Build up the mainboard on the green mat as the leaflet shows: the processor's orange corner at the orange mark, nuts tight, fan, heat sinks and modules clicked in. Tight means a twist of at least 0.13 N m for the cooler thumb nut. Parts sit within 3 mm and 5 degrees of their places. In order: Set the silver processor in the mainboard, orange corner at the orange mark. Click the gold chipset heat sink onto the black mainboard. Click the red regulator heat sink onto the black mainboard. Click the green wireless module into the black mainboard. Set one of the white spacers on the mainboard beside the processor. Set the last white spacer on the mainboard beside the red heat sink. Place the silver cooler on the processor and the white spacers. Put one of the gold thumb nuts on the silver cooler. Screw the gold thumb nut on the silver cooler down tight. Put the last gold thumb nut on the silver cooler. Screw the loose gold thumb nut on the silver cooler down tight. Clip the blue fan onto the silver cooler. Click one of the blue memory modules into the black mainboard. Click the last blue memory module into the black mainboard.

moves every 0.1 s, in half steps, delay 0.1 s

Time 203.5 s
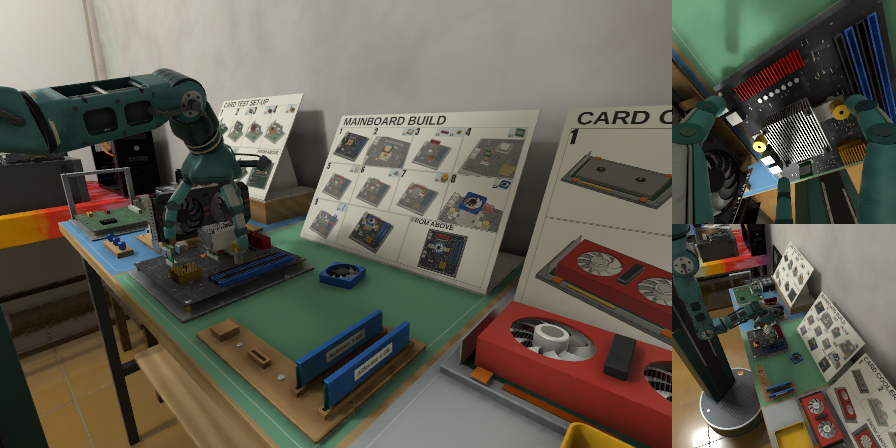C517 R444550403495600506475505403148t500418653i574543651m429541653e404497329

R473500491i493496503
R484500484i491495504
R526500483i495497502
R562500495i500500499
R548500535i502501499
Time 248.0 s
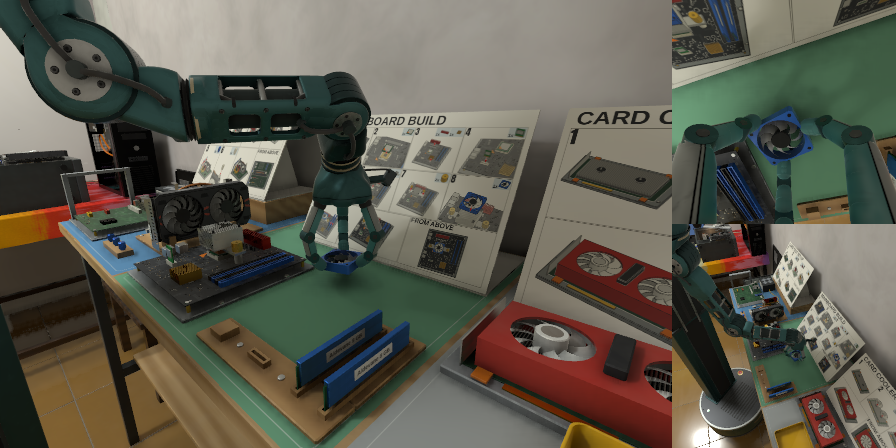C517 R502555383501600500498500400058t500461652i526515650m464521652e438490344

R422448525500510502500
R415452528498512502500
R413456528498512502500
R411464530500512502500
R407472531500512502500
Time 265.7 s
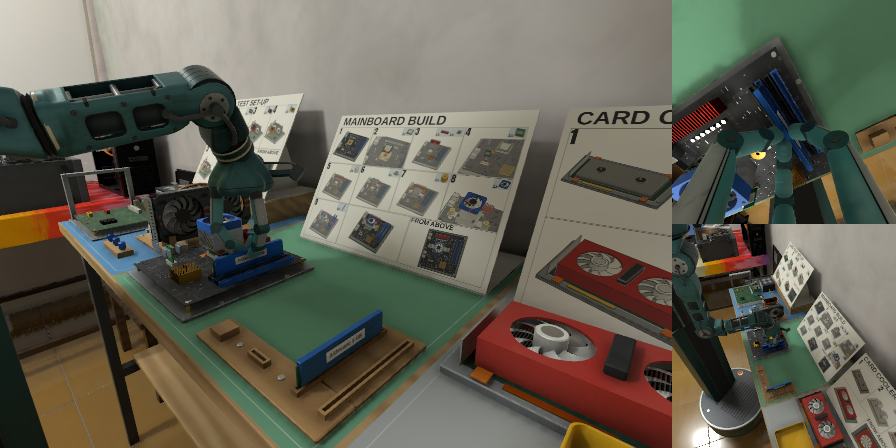C517 R463552385501600497474497403009t500487650i513507652m490506649e404497332

R500484500t500498501i501501500m497502502
R500460500t500502500m501500500
R510454485t500504500i499500500
R527466459m502499499
R545482436m502499500
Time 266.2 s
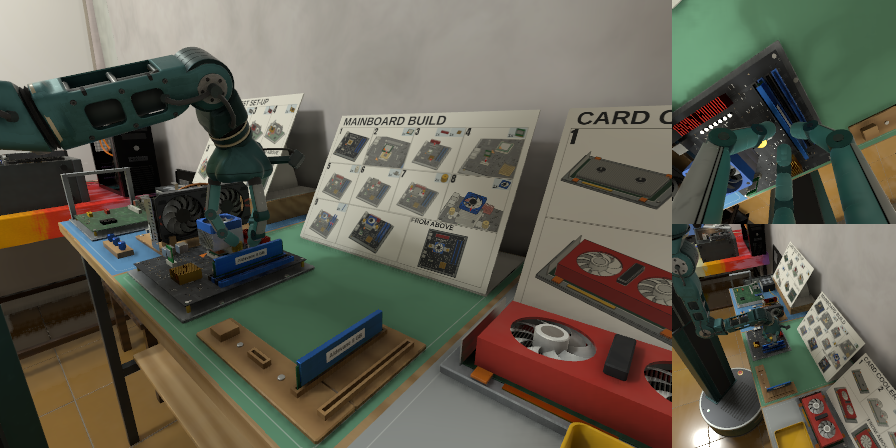C517 R463547385501600497474497403022t500480652i515509652m482510653e404497332

R556494423502500500500t500501500
R559502415
R558508413
R561508415t500501500m501499500
R561508415500500500500
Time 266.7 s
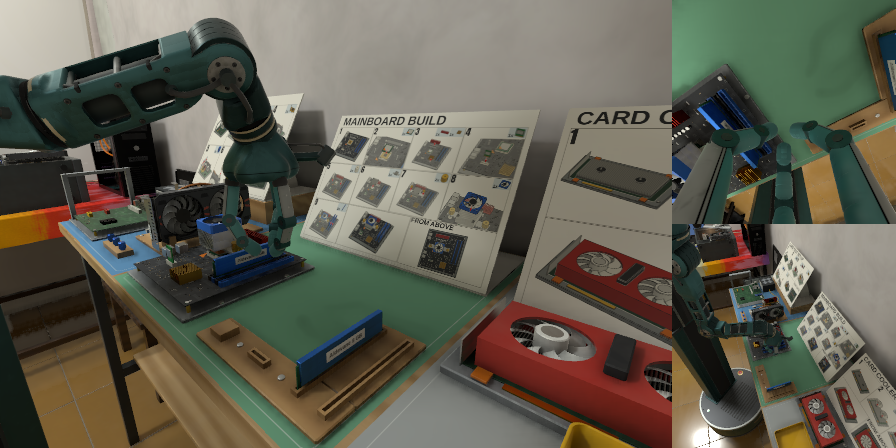C517 R475544366501600498474499403018t500482652i515508652m484509653e408497335

R559506415
R559506415500500500500
R559506417
R557506419500500500500
R547506432
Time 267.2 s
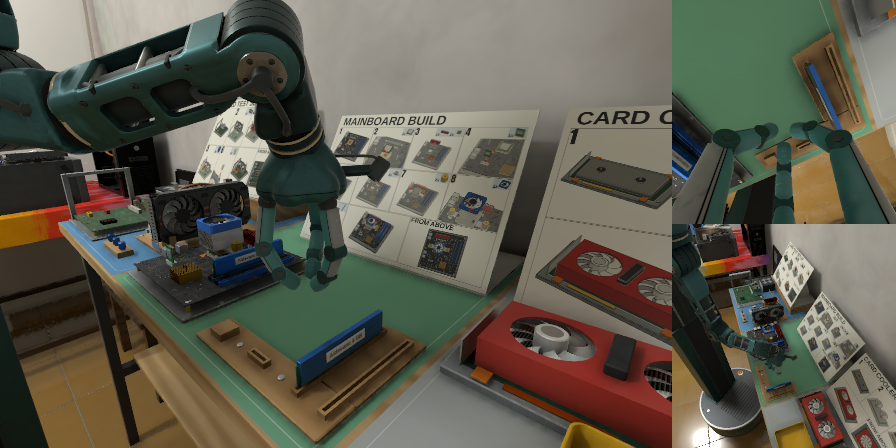C517 R493546341501600500474500403017t500483652i515508652m485508653e423496332

R536504448
R522502467
hold
hold
hold
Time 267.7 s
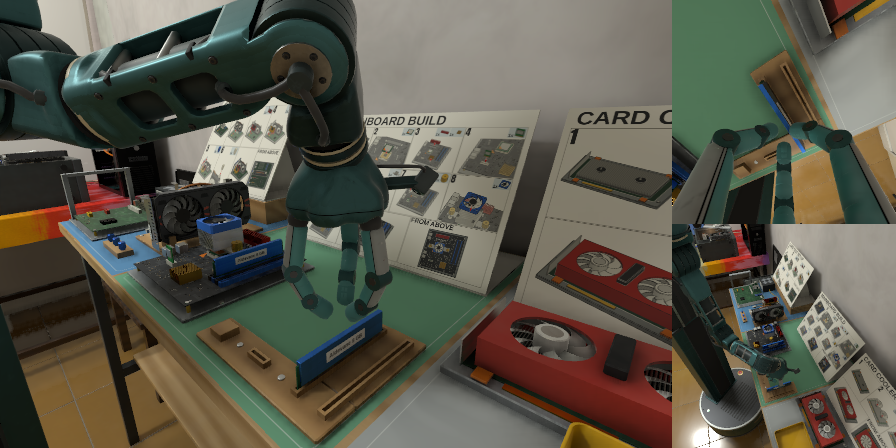C517 R501547329500600500474500403017t500483652i515508652m485508653e432493328

hold
R500518500t500496500i503502500m497502500
R500536502i504502500m496502500
R500542502t500496500
R500536500
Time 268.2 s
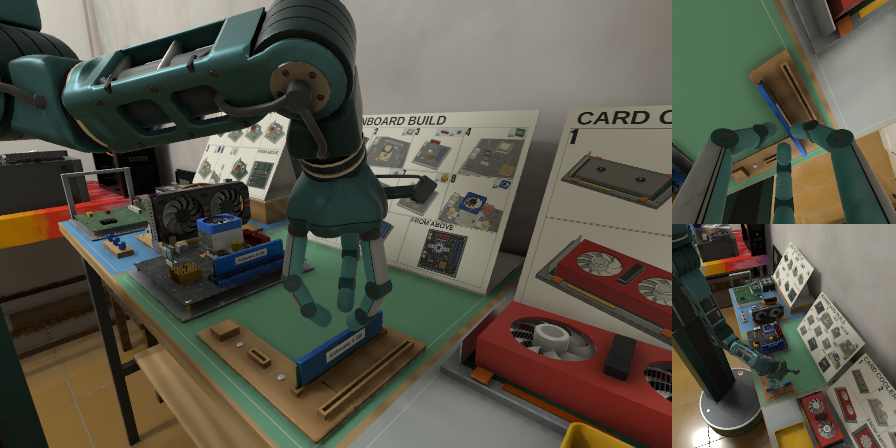C517 R501551330500600500474500403022t500480652i516509652m483510653e432493328

R500522500
hold
hold
hold
R500500500t500505500i496498500m505497500
hold
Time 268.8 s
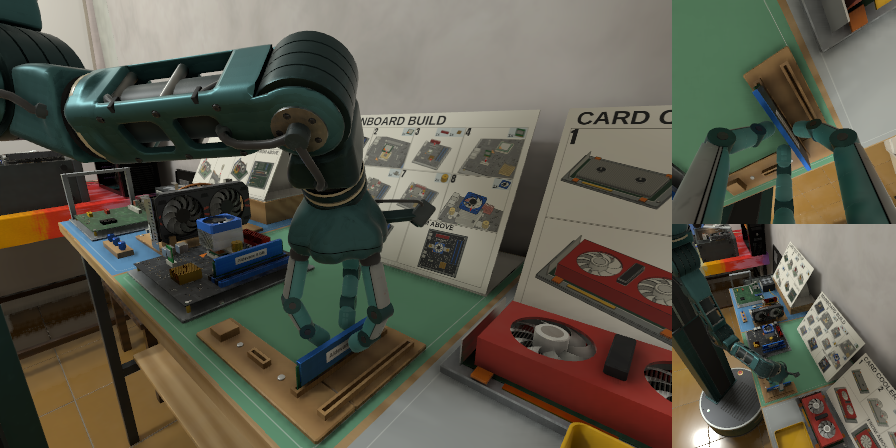C517 R501556330501600500474500403026t500479652i518511652m482511653e432493328

Ri496498500m505497500
Rt500505500i496498500m505497499
Rt500505500i496498500m505497499
Ri496498500m505497500
Rt500505500i495497500m504498500
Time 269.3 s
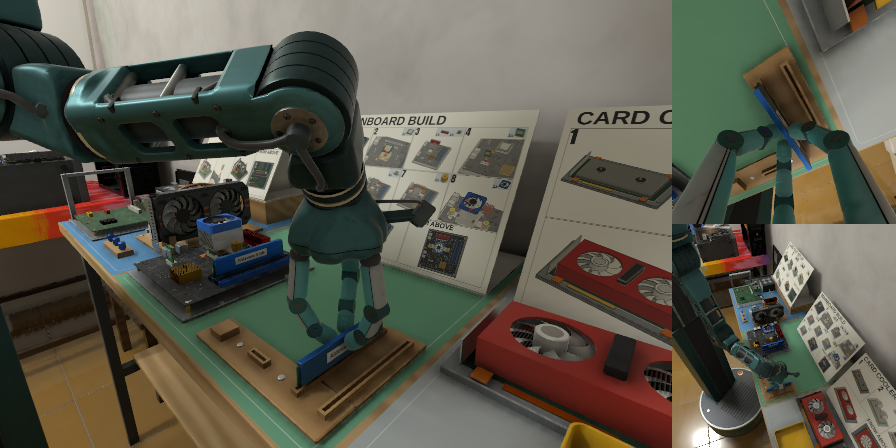C517 R501556330501600500474500403011t500487652i513508653m489506652e432493328

Rt500505500i500500499m499500500
Rt500505500i500500499
Rt500506500
Rt500502498i495497498m504498498
Rt500504497i490494496m508495497
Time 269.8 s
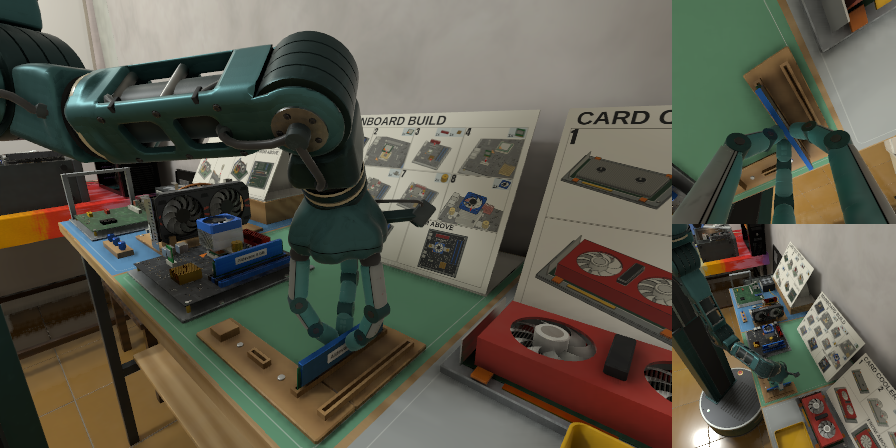C517 R501556330501600500474500403008t500491653i514508653m489506653e432493328

Rt500507495i486492493m512493494
Rm510494494
hold
hold
R500476500t500514492i479488487m516491489
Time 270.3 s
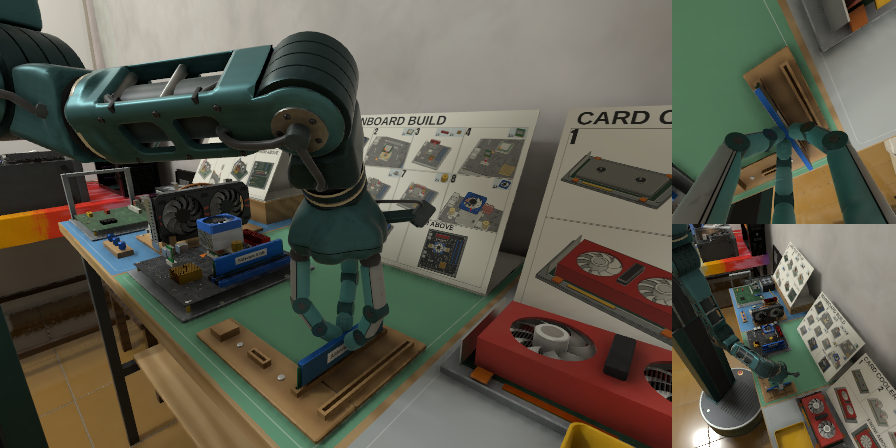C517 R501556330501600500474500403003t500492652i513507653m493504651e432493328

R496454504t500522485i470483477m525485479
R481454528t500524484i467481474m528484476
R460468559498500500500
R445482581
R438490592498500498500
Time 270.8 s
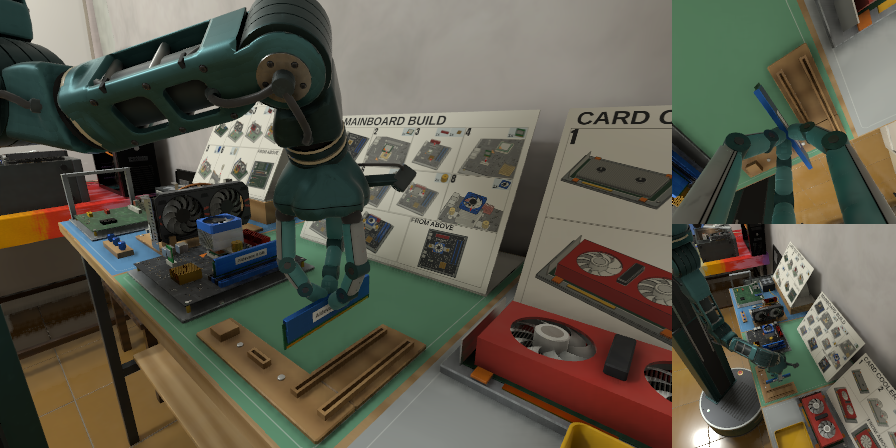C517 R496547338501600499474499403001t500494651i512507652m494503651e427495331

R435496596498498498500
R435496596498498498500
R436498594498500498500
R437498596
R436500594498500498500
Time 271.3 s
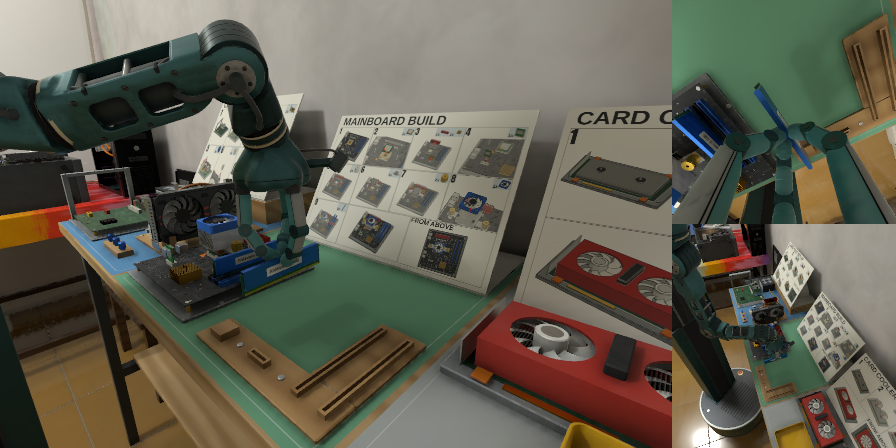C517 R479546363503600495475496403001t500494651i512507652m494503650e410497335

R442504589
R455516568
R471522544
R486518520
hold
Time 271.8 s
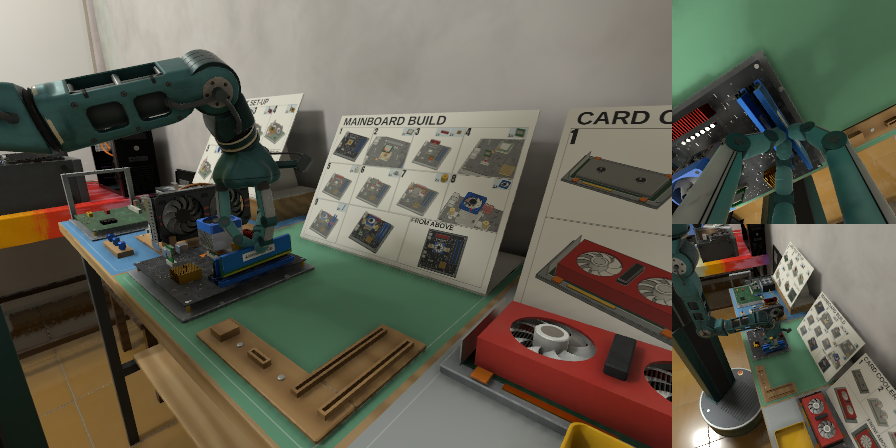C517 R467549381503600494475495403001t500494651i512507652m494503650e405497333

R500500500
hold
hold
R500502500502500502500
R502504498502500504500
R502506498
